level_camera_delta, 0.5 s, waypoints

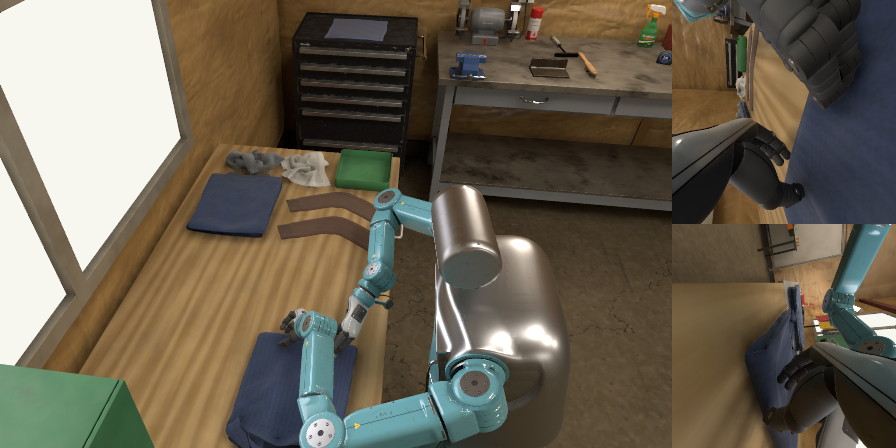R -7 1128 857, -66 75 -5, -13 -18 -97, 38, tips 15 20 125, 21 73 125, 4 74 125. L -133 1128 879, -64 77 4, -14 -7 -99, 38, tips 15 -21 124, 21 -73 126, 4 -74 126. Base. Camera 1979, 0 64 77, 100 -1 0

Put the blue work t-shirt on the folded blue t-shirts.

R500510500500500500499t500500500i500502500m500500500 L500508502500500500501t500500500i500500500m500500500 B500499500
